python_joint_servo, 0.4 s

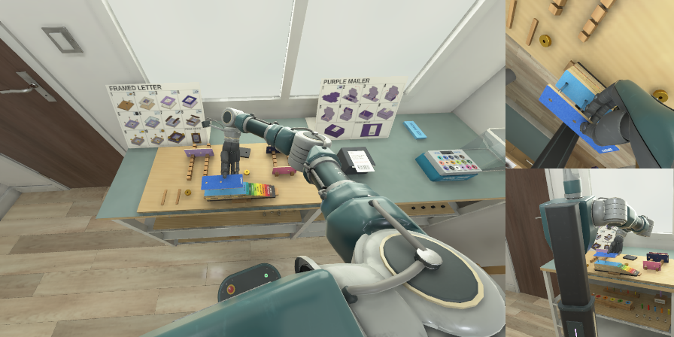R joints 62 19 -73 52 103 -103 44, 477 -28 909, -94 31 -16, 21 13 -97, 0, tips 16 41 124, 21 56 125, 4 54 125, -13 50 121, -28 53 109. Torso joints 756. Base. Head -18 56. Camera 122 -25 1465, 53 -17 -83, -31 -95 0
arm.servo_j([1.082, 0.340, -1.268, 0.909, 1.792, -1.797, 0.766])
arm.gripper.move(0.000)
arm.move_thumb(0.016, 0.041, 0.124)
arm.move_index(0.021, 0.056, 0.125)
arm.move_middle(0.004, 0.054, 0.125)
arm.move_ring(-0.013, 0.050, 0.121)
arm.move_little(-0.028, 0.053, 0.109)
torso.move(0.756)
base.move(0.000, 0.000, 0.000)
head.move(-0.319, 0.977)

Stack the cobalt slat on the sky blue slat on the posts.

arm.servo_j([1.057, 0.342, -1.270, 0.911, 1.763, -1.750, 0.735])
arm.move_thumb(0.016, 0.056, 0.119)
arm.move_index(0.020, 0.047, 0.121)
arm.move_middle(0.005, 0.052, 0.123)
arm.move_ring(-0.012, 0.048, 0.121)
